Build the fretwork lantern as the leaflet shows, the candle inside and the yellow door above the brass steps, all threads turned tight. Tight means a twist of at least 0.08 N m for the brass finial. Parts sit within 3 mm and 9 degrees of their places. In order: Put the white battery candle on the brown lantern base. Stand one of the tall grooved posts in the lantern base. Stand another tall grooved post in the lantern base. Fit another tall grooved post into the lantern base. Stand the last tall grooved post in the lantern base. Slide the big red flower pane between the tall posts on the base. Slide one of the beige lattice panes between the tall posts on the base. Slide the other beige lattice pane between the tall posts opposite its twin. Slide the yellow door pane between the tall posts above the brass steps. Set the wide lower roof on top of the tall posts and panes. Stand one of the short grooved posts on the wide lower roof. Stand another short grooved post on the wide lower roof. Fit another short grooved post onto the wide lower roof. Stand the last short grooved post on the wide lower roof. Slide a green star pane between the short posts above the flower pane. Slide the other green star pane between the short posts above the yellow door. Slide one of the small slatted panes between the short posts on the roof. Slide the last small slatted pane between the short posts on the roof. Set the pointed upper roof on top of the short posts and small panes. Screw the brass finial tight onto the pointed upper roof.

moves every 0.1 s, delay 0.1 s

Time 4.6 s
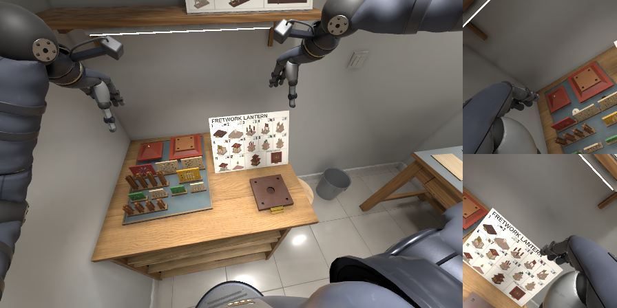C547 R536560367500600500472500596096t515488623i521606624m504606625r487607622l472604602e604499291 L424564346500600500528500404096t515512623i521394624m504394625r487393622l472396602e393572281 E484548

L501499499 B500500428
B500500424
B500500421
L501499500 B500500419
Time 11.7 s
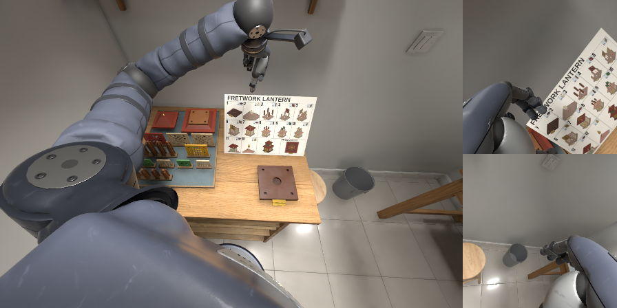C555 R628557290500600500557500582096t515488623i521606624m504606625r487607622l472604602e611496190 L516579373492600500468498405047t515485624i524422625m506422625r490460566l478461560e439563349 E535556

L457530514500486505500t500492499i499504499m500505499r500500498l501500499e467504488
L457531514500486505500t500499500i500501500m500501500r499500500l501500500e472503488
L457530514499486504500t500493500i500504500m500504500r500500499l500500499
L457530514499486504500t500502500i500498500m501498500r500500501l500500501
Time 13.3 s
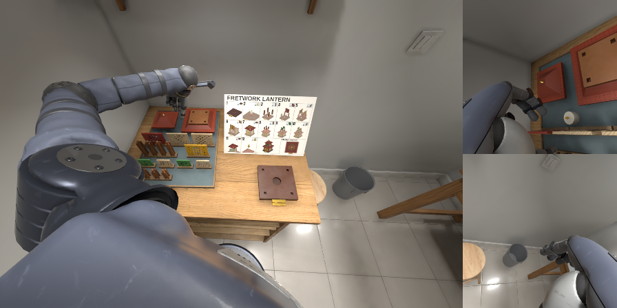C555 R628557290500600500557500582096t515488623i521606624m504606625r487607622l472604602e611496190 L440632397477594476550491414043t515482624i524424625m506424625r490460566l479461560e406566333 E535556

L459531513497487503500
L465532512498489502500
L474530509499492502500
L485525505500495501500
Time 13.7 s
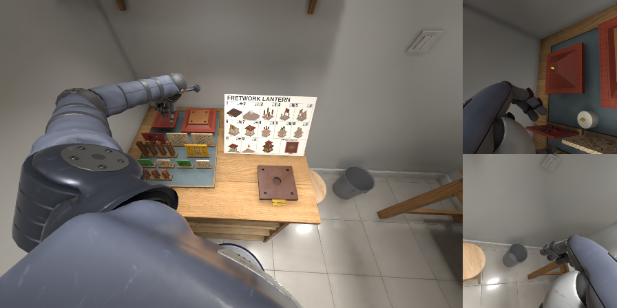C555 R628557290500600500557500582096t515488623i521606624m504606625r487607622l472604602e611496190 L423646402479592468566489426043t515482624i524424625m506424625r490460566l479461560e409571334 E535556

L494517502500498501500
L499508500
hold
hold
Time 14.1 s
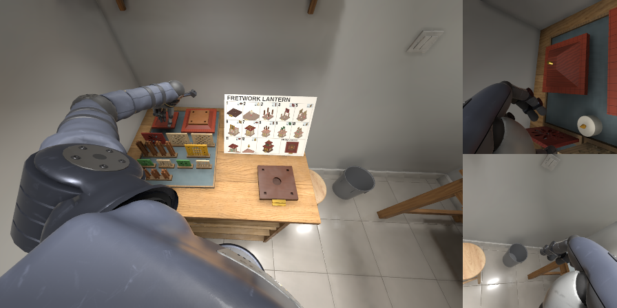C555 R628557290500600500557500582096t515488623i521606624m504606625r487607622l472604602e611496190 L419653403480592466570489429043t515482624i524424625m506424625r490460566l479461560e413575334 E535556

hold
L500501500501497500500t500503500i500497500m500497500
L500502500502493501500
L501502500503489501500
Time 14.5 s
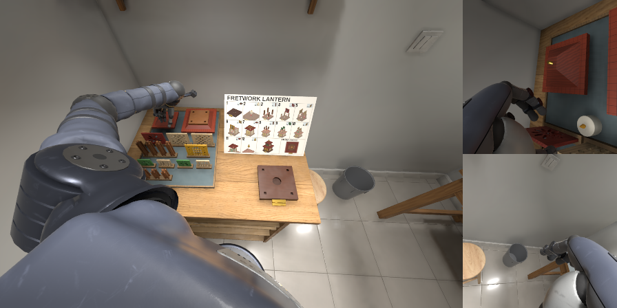C555 R628557290500600500557500582096t515488623i521606624m504606625r487607622l472604602e611496190 L419654404480592466571490430044t515483624i524424625m506424625r490460566l479461560e413576335 E535556

L501502500504486501500
L501503499504485502500
L501503499504486503500
L500503499503489502500
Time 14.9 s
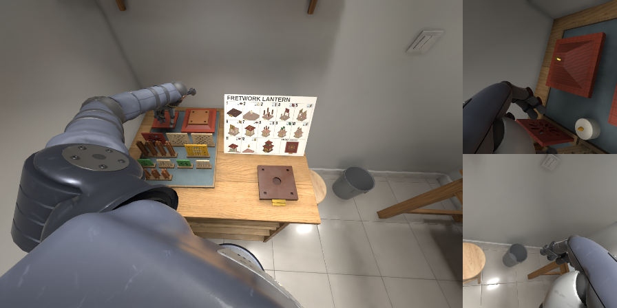C555 R628557290500600500557500582096t515488623i521606624m504606625r487607622l472604602e611496190 L419655403484593468583495444048t515485624i524421625m506421625r490460566l479461560e417578336 E535556

L500504499502493501500
L500509500e507502503
L501515500
L500518500500500500500
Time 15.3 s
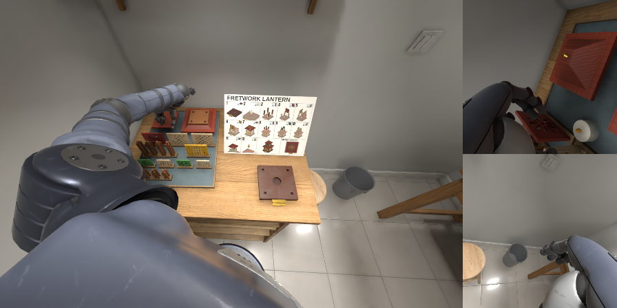C555 R628557290500600500557500582096t515488623i521606624m504606625r487607622l472604602e611496190 L419657403486594469589498454048t515485624i524421625m506421625r490460566l479461560e420580337 E535556

L500519500
L500519500
L500519500
L499519499
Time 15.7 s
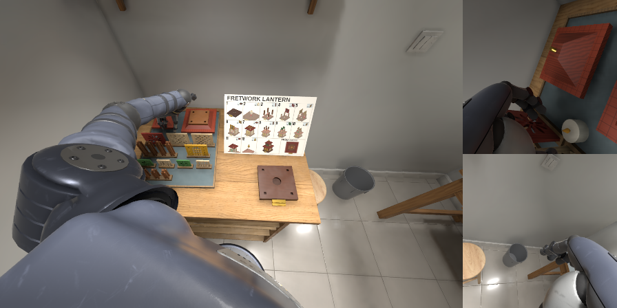C555 R628557290500600500557500582096t515488623i521606624m504606625r487607622l472604602e611496190 L420665403486594469589498454048t515485624i524421625m506421625r490460566l479461560e425584337 E535556

L500519499
L500519500
L500519500
L501518500
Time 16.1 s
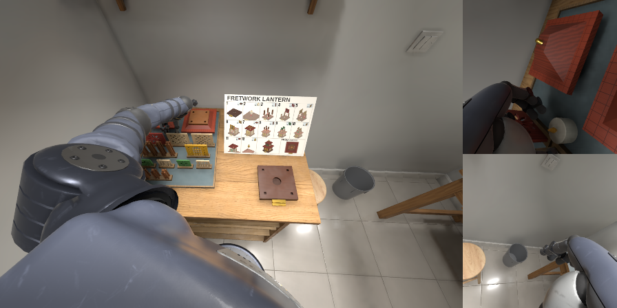C555 R628557290500600500557500582096t515488623i521606624m504606625r487607622l472604602e611496190 L419674403486594469589498454048t515485624i524421625m506421625r490460566l479461560e431589337 E535556

L501515500
L500509500
hold
hold
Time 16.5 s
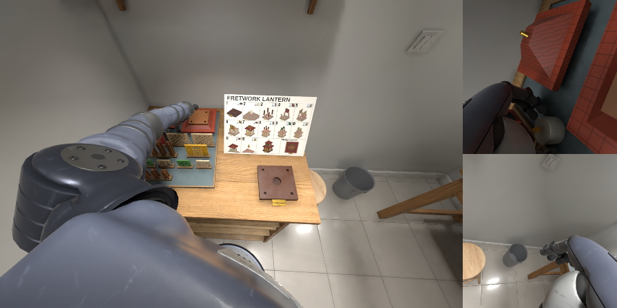C555 R628557290500600500557500582096t515488623i521606624m504606625r487607622l472604602e611496190 L420680403486594469589498454048t515485624i524421625m506421625r490460566l479461560e438592338 E535556

Lt500495500i500504500m500504500
Li500505500m500505500
Lt500495500i500505500m500505500
Lt500496500i500505500m500505500
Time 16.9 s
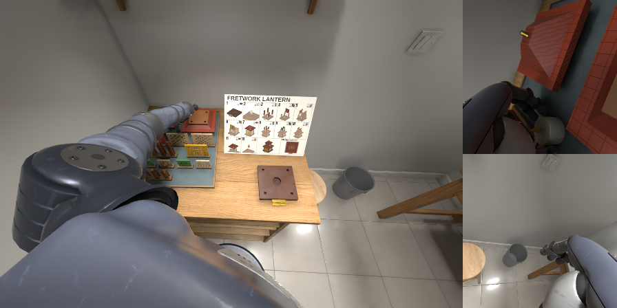C555 R628557290500600500557500582096t515488623i521606624m504606625r487607622l472604602e611496190 L419680403486594469589498454041t515481624i524425625m506425625r490460566l479461560e438592338 E535556

Li500505500m500505500
Lt500497500m500503500
Li500501500l500500499
Lt501490498i499503499m500503499r500500497l500500498
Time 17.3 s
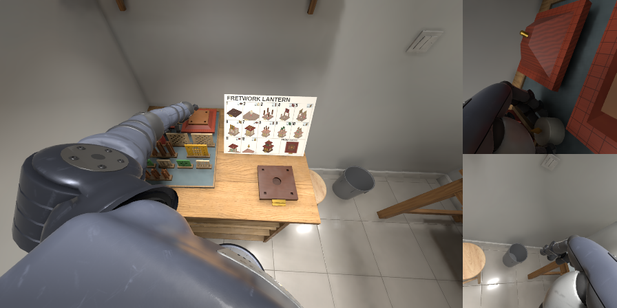C555 R628557290500600500557500582096t515488623i521606624m504606625r487607622l472604602e611496190 L419680403486594469589498454034t515479624i524430625m506430625r490460566l479461560e438592338 E535556

Lt501484496i499506498m500506497l501500497
Lr500500497
L500498500t501485497i499509498m500508498r500500497l501499497
L500491500r500500497
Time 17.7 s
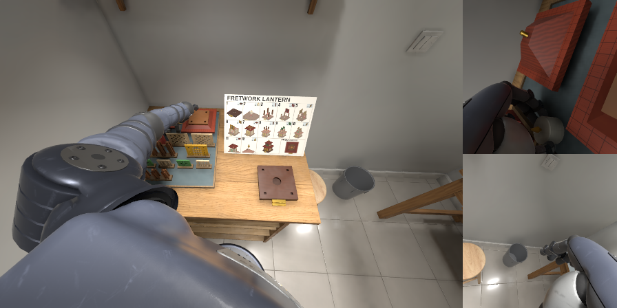C555 R628557290500600500557500582096t515488623i521606624m504606625r487607622l472604602e611496190 L419680403486594469589498454031t515476624i523429625m506430624r490460563l479461557e438592338 E535556

L500482500r500500497l500500498
L500477500r500500497l500500498
L500476500t501487497i500507499m500506498l500500498
L500476500t501488497i500506499m500505498r500499497l500499498
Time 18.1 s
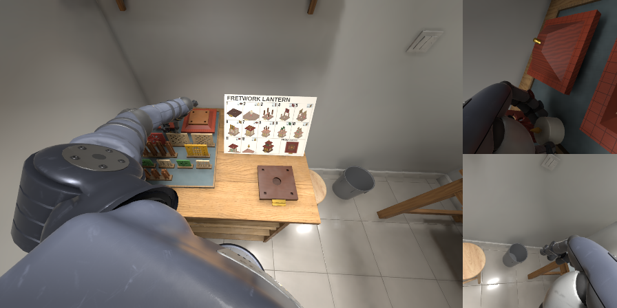C555 R628557290500600500557500582096t515488623i521606624m504606625r487607622l472604602e611496190 L420673403486594469589498454031t515476624i523430625m506431625r490460559l479460554e431589337 E535556

L500475500t501490498l500499498
L500475500t501491498i499505499m500504499
L500475500r499499499l500499499e487486502
L500475500e488485501
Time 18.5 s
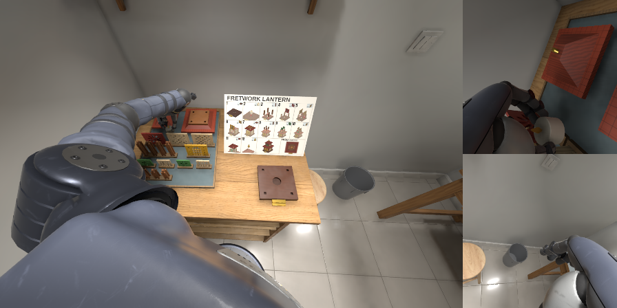C555 R628557290500600500557500582096t515488623i521606624m504606625r487607622l472604602e611496190 L419662403486594469589498454031t515477624i524430625m506430625r490459557l478459551e423583337 E535556

L500474499t501491499r500498499e487485500
L504470498
L509467495500502500500
L521471490500505500500
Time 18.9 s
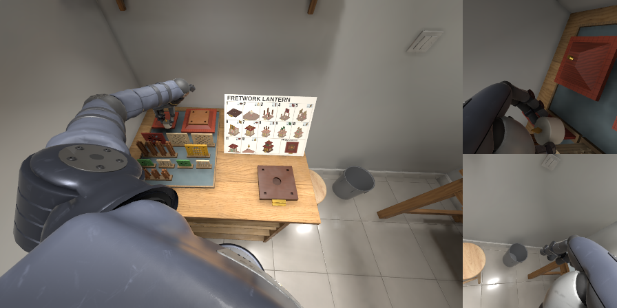C555 R628557290500600500557500582096t515488623i521606624m504606625r487607622l472604602e611496190 L421650403486594469589498454031t515477624i524430625m506431625r490457556l478458551e418577337 E535556

L533479483500507500500t500493498i499504499m500503499
L542491479499510500500i499503499
L547502477499511500500t500494499i500503500r500500501
L550508476499511500500t501492499i500504500
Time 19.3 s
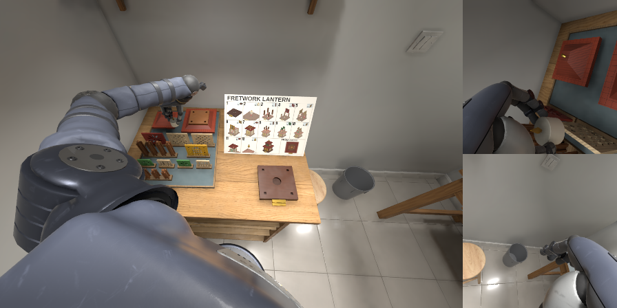C555 R628557290500600500557500582096t515488623i521606624m504606625r487607622l472604602e611496190 L435643395482594472582499443032t515477624i523430625m506430625r490457556l478458551e414574336 E535556

L550510476500511500500t501489498i499506499m500505499
L549510477500512500500t501490498i499505499r499500500e516512504
L549510477500512500500i499506499r499500499e519512505
L548510476499511500500t501492499i500505499e522514505
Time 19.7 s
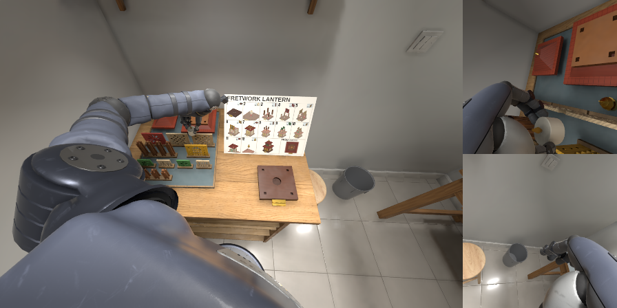C555 R628557290500600500557500582096t515488623i521606624m504606625r487607622l472604602e611496190 L456647385477594475571499430031t515477624i524430626m506431625r490457557l478458551e419579337 E535556

L549511476499511499500t500493499i500504499m500504499e524516504
L549510477500511499500m500503499r500500501l501500501e526516503
L549510477500512500500t500494499i499503499e529516502
L549510476500512500500t501495499m500502499r500501502l501501502e532516501
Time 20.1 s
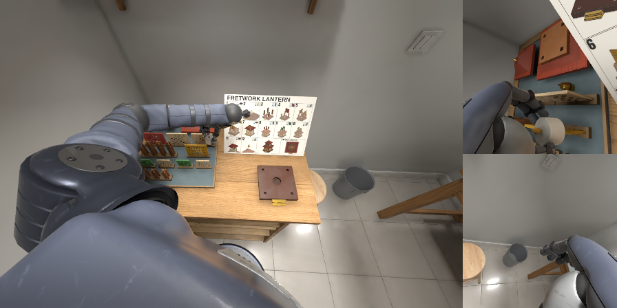C555 R628557290500600500557500582096t515488623i521606624m504606625r487607622l472604602e611496190 L477651375474594479558498419032t515477624i524430625m506431625r490457557l478459551e429585338 E535556

L549510476500511500500i500502500r500501502l500501502e533516500
L548510476500511500500r500501502l500501502e535515499
L548510476500511500500t500492498i500504499m500503499e536514498
L549510476500511499500r500500499l501500500e537512497
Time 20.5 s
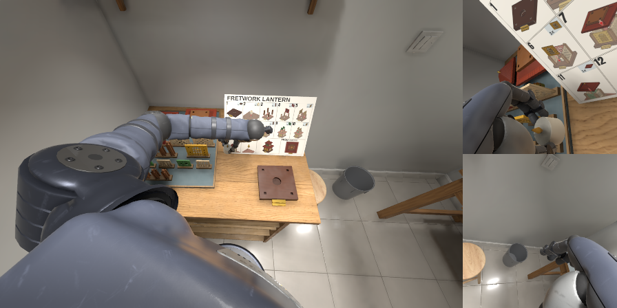C555 R628557290500600500557500582096t515488623i521606624m504606625r487607622l472604602e611496190 L498656365470594484543499410032t516477624i524430626m506430625r490458559l478460554e444592339 E535556

L549510477500512499500i499504499
L548510477500512500500t501490498i499505499m500505499r500499498l500499499
L548510476500512500500t501488498i499506499m499506499r500499498l500499498
L548510476500511499500
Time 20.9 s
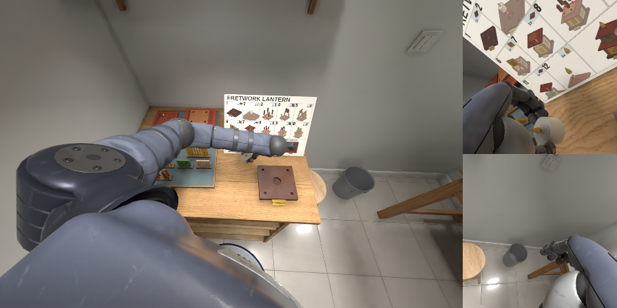C555 R628557290500600500557500582096t515488623i521606624m504606625r487607622l472604602e611496190 L519660355467594489527499404031t515477624i524430625m507431625r490458558l478459553e460597336 E535556

L549510476500511499500r500499498e541504488
L549510476500512500500t501490498m500505498
L547510476500512500500t501492498i499505499m500504498
L543514478500510500500t501493499i499504499m500503499
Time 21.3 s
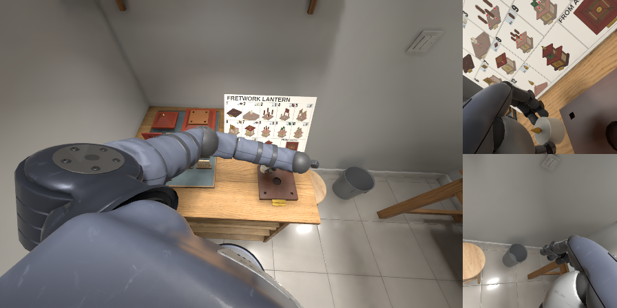C555 R628557290500600500557500582096t515488623i521606624m504606625r487607622l472604602e611496190 L540665345466594495510498401031t515477624i524430625m506431625r490457556l478459551e478600331 E535556

L536517482500508499500r500501501
L524518488500506499500t500492499
L512517494
L503511498500501500500
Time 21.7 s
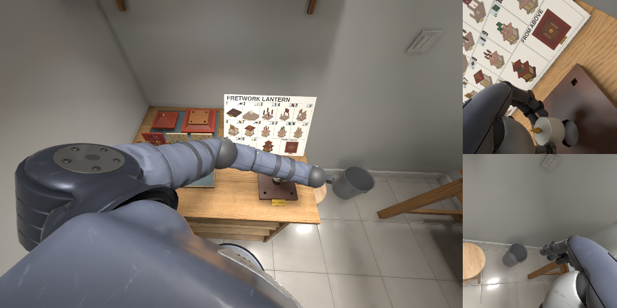C555 R628557290500600500557500582096t515488623i521606624m504606625r487607622l472604602e611496190 L554672339466594499499498400032t515477624i524430625m506431625r490458557l478459552e492602322 E535556

hold
Lt500493499l501500501
Lr500500501
L500500500i500503500
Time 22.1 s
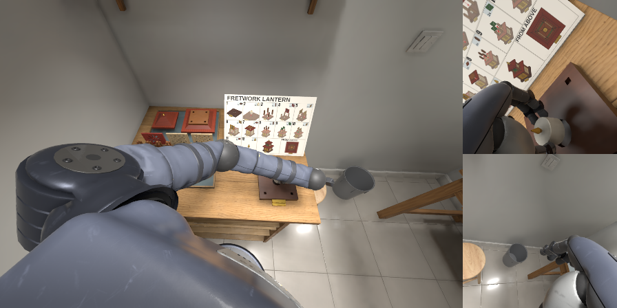C555 R628557290500600500557500582096t515488623i521606624m504606625r487607622l472604602e611496190 L554674339466594499499498400032t515477624i524430625m506431625r490458557l479459552e493603320 E535556

L499503499t501494499l500500501
L498507498r500500501
L498509499t500495499m500502499
L499509500t500496499r500501502l501501501
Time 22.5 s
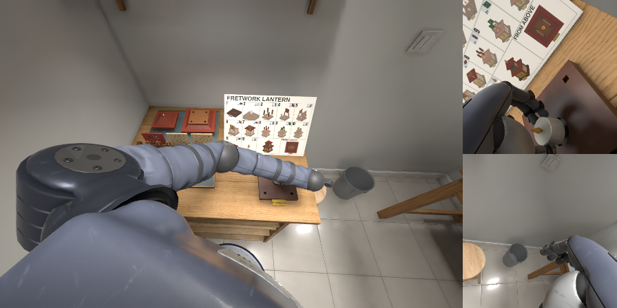C555 R628557290500600500557500582096t515488623i521606624m504606625r487607622l472604602e611496190 L554676338466594499499498400032t515477624i524430626m506431625r490458559l478459553e493603320 E535556

L500509500i500502499l501501502
L500509499r500501502e503500498
L500506499t500493499i499503500
Lt501490498i499505499m500504499r500500499l500500499
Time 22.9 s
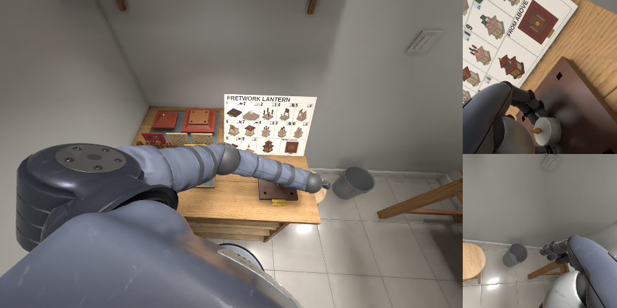C555 R628557290500600500557500582096t515488623i521606624m504606625r487607622l472604602e611496190 L554679338466594499499498400032t515478624i524430625m506431625r490459561l479460555e494604318 E535556

Lt501488498m500505499r500499497l500499498
Lt501489498
Lt501490498r500499497l500499498
Lt501491498m500504499
Lt501495500i500502500m500502500r500500499
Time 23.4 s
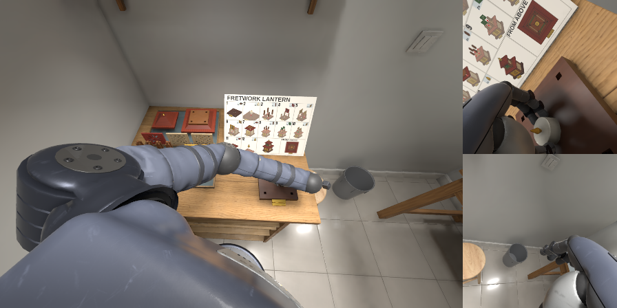C555 R628557290500600500557500582096t515488623i521606624m504606625r487607622l472604602e611496190 L554679338466594499499498400031t515477624i524431625m506431625r490458557l478459552e494604318 E535556

Lt500499500i500499500m500501500r500500501l500500501
Lt500501500i500498500m500499500
Lt500503500i500497500m500497500r500500501
Lt500504500i500496500m500496500
Lt500506500i500493500m500492500r500500502l500500501
Li500492500r500502503
Li500493500r500502504l501502503
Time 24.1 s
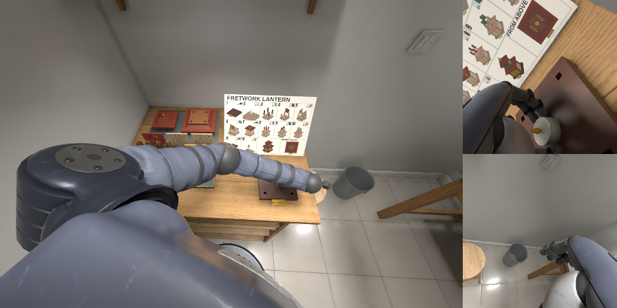C555 R628557290500600500557500582096t515488623i521606624m504606625r487607622l472604602e611496190 L554679338466594499499498400041t514482624i524426625m506425626r490458559l478459553e494604318 E535556

Li500495500r500502504l501502504
Ll500500503
L500494500r500500502l500500503
L500484500i500499500r500500502
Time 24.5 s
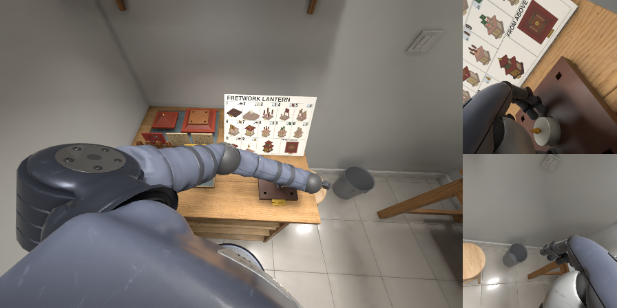C555 R628557290500600500557500582096t515488623i521606624m504606625r487607622l472604602e611496190 L554680338466594499499498400050t514485624i524419625m506421626r490460564l479460557e494604318 E535556

L499474501t501495500i500504500m501505500r500499502
L496468501i500505500
L485470501t500495500i500505500m500505500l500500501
L469477500500500499500t500497500i500505500e467496522
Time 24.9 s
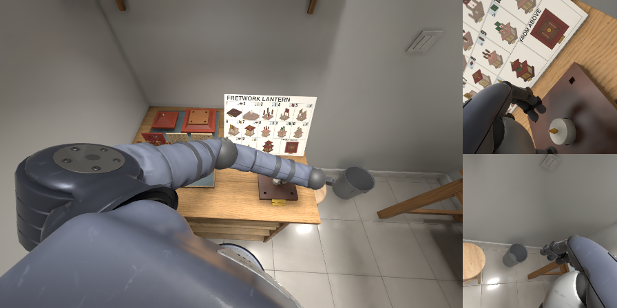C555 R628557290500600500557500582096t515488623i521606624m504606625r487607622l472604602e611496190 L553670338466594499499499400043t515482624i524422625m507425626r490460566l479461559e491602323 E535556

L455484501i500505500e455497523
L447490502500500499500t500496499i500502500m500503499l500500499
L443494502t500499500i500501500m500500499l501500500
L443494503500500499500
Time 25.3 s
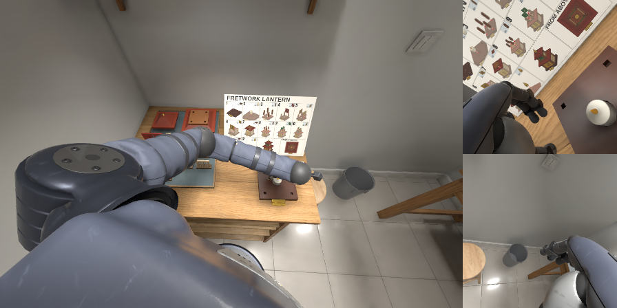C555 R628557290500600500557500582096t515488623i521606624m504606625r487607622l472604602e611496190 L536662339468595499499499400036t515478624i524427625m506428625r490459566l478461560e474601332 E535556

L444494504i500501500m500499500e444490511
L444494505500500499500m500500501e445486509
L444494506e444483506
L444494507499500499500e444480502
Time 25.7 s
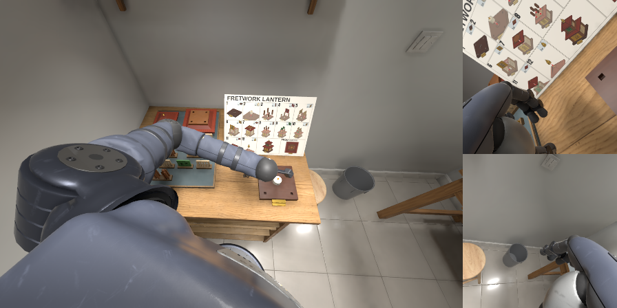C555 R628557290500600500557500582096t515488623i521606624m504606625r487607622l472604602e611496190 L512659340470595500498499400035t515478624i524428625m506428625r491459566l479461560e449597336 E535556

L445493508
L445494509500499499500
L445494510
L445494511500500499500
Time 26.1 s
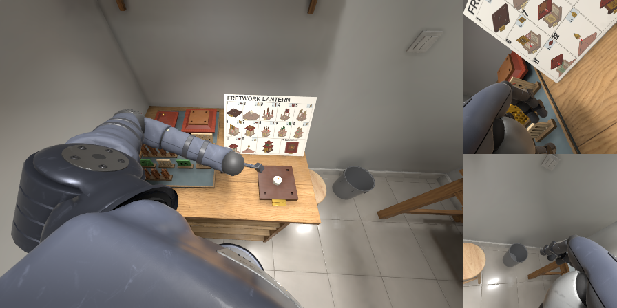C555 R628557290500600500557500582096t515488623i521606624m504606625r487607622l472604602e611496190 L488657344472596499499499400035t515478624i524428625m506428626r491459566l479461560e425587336 E535556

L445493512500500498500
L445493512
L445493513500500499500
L446494515500500499500
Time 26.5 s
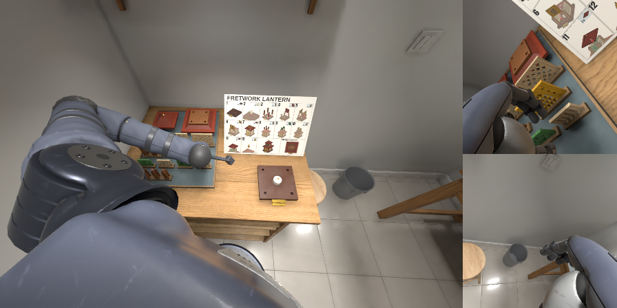C555 R628557290500600500557500582096t515488623i521606624m504606625r487607622l472604602e611496190 L464654349474596499499499400035t515478624i524428625m506428626r491459566l479461560e404571329 E535556

L446494516500500498500
L446493517
L446493517501500499500
L447494518501500499500
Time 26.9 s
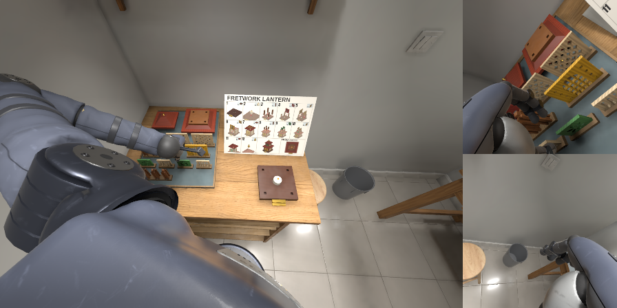C555 R628557290500600500557500582096t515488623i521606624m504606625r487607622l472604602e611496190 L441651355476597499499499400035t515478624i524428625m506428626r491459566l479461560e391552320 E535556

L447494519500500499500e489471480
L448493520500500498500
L449493521
L448494522500500499500
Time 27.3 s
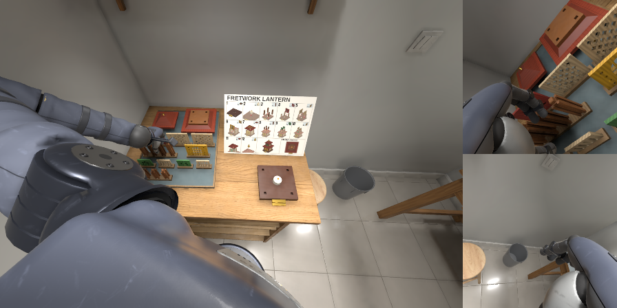C555 R628557290500600500557500582096t515488623i521606624m504606625r487607622l472604602e611496190 L418648364478597500499500400035t515478624i524428625m506428626r491459566l479461560e386538311 E535556

L450496522500500499500
L453500522500500499500
L463506517500500499500
L478513510
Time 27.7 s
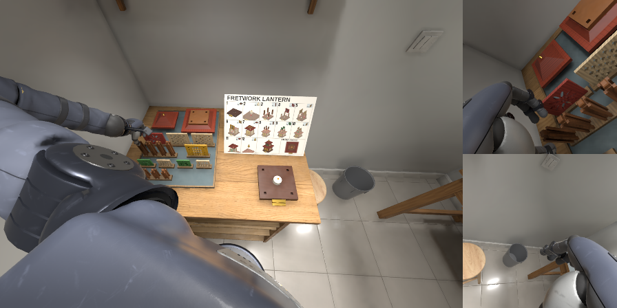C555 R628557290500600500557500582096t515488623i521606624m504606625r487607622l472604602e611496190 L396647373479598500499500400035t515478624i524428625m506428626r491459566l479461560e385533308 E535556

L491513505
L498507502
hold
hold
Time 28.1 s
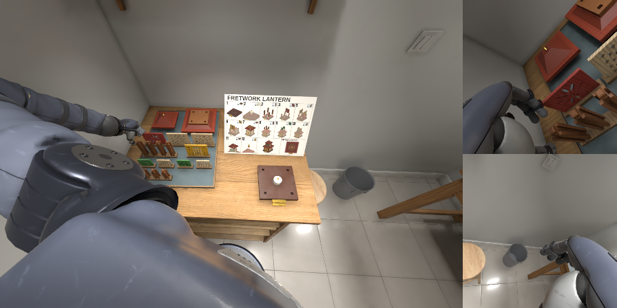C555 R628557290500600500557500582096t515488623i521606624m504606625r487607622l472604602e611496190 L390651376480598500499500400035t515478624i524428625m506428626r491459566l479461560e386537310 E535556

hold
hold
L500508502
L499516503
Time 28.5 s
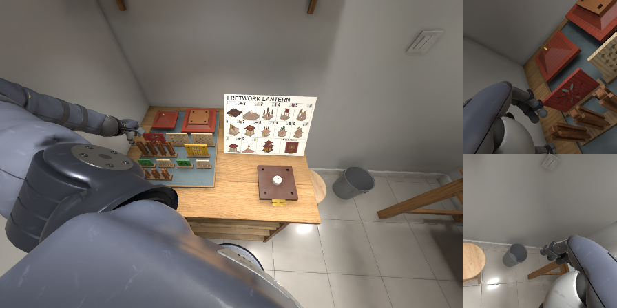C555 R628557290500600500557500582096t515488623i521606624m504606625r487607622l472604602e611496190 L390651376480598500499500400035t515478624i524428625m506428626r491459566l479461560e385537310 E535556

L500521502
L500522501
L500520499
L500516499
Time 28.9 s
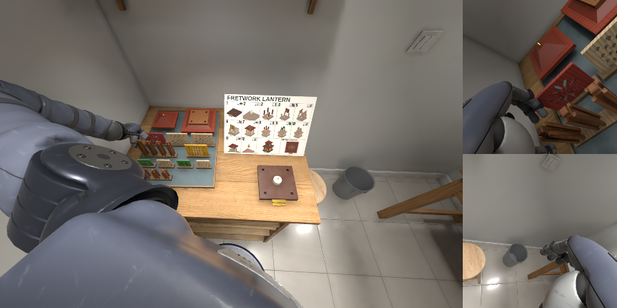C555 R628557290500600500557500582096t515488623i521606624m504606625r487607622l472604602e611496190 L390659377480598500499500400035t515478624i524428625m506428626r491459566l479461560e387543313 E535556

L500509500
L500503500
hold
Lt500496500i500504500m500505500
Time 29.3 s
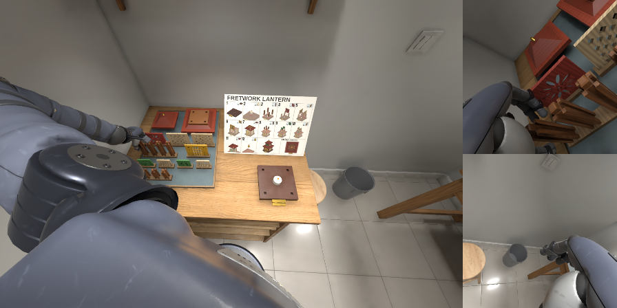C555 R628557290500600500557500582096t515488623i521606624m504606625r487607622l472604602e611496190 L390664377480598500499500400035t515478624i524428625m506428626r491459566l479461560e388547315 E535556

Lt500488500i500512500m500512500
Lt500497500i500501500m500502500
Lt501489498i499505499m500505498r500500498l500500498
Lt500496500i500505500m500504500r499500500l500501500
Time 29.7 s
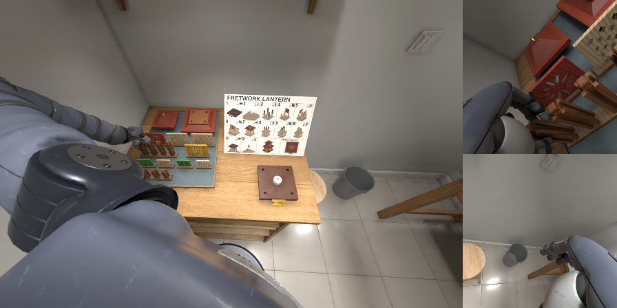C555 R628557290500600500557500582096t515488623i521606624m504606625r487607622l472604602e611496190 L390664377480598500499500400022t515471624i524434625m506435626r490459566l479461560e388547315 E535556

Lt501492498i500506499m500506499r500500499l500500499
Lt501485495i499508498m500509497r500500497l500500498
Lt502478491i498509496m499510495
L500499500t502481493m499509496r500500497l501500497
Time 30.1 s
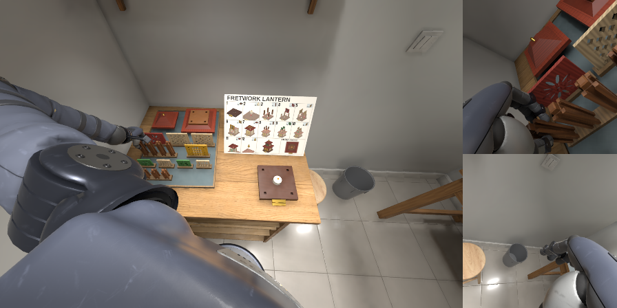C555 R628557290500600500557500582096t515488623i521606624m504606625r487607622l472604602e611496190 L390664377480598500499500400014t516467624i523437625m506438625r490460563l479461557e388547315 E535556

L500493500t502481493i499511497m499510496r500500497
L500485500t502480493i499512497m500511496l501499498
L500475499r500500497l500500498
L500466499t501481493i499511497m500510496l500500498
